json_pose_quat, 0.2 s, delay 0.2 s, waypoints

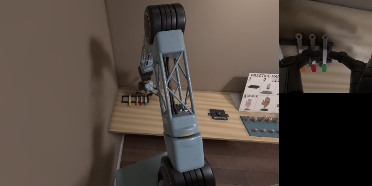R 693 -112 36, 6 -8 -100, -32 -95 5, 13, tips 0 -19 158, 30 125 157, 0 17 161, -30 125 157. Camera 16 177 868, 64 -22 -74, -32 -95 0
{"arm": {"position": [0.693, -0.112, 0.036], "rotation": [0.033, 0.986, -0.161, 0.037], "gripper": 0.013, "thumb": [0.000, -0.019, 0.158], "index": [0.030, 0.125, 0.157], "middle": [0.000, 0.017, 0.161], "ring": [-0.030, 0.125, 0.157]}}

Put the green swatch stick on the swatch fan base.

{"arm": {"position": [0.692, -0.112, 0.029], "rotation": [0.033, 0.986, -0.160, 0.038], "middle": [0.000, 0.017, 0.160], "ring": [-0.030, 0.124, 0.157]}}
